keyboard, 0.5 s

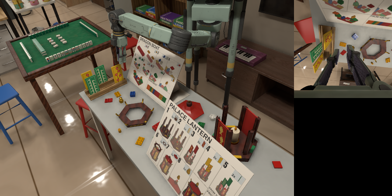R -229 661 1135, -11 99 -6, 67 3 -75, 22. Base. Camera 891, -7 65 76, 99 11 0

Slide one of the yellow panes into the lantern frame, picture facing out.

> a45 f23 w52 i2 e7 l6
